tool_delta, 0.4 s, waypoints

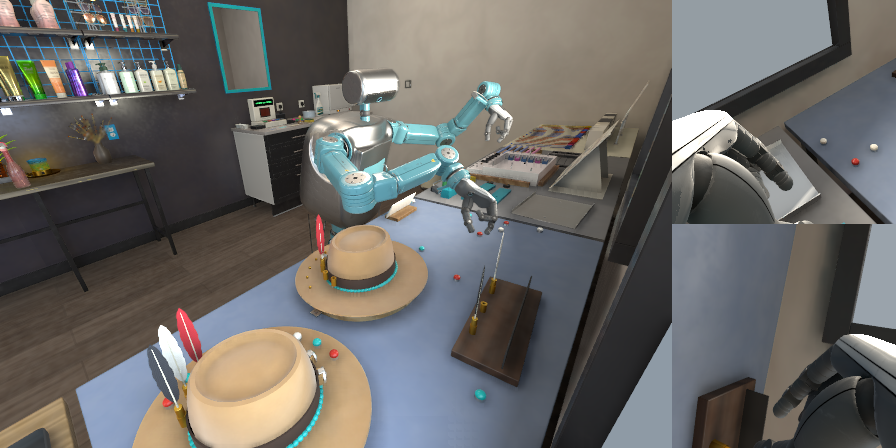R 363 388 724, -21 67 -71, 98 9 -20, 13, tips 15 27 124, 15 66 125, 6 43 75. L 619 257 1238, -34 91 -25, -60 0 80, 18, tips 15 -23 124, 15 -70 125, 6 -43 74. Base. Camera 1320, -3 44 90, 100 6 0

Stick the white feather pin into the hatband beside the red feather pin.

R482530569532500538501t501500500i500500500m500500499 L500500500500500500501t500500500i500500500m500500500 B500500500
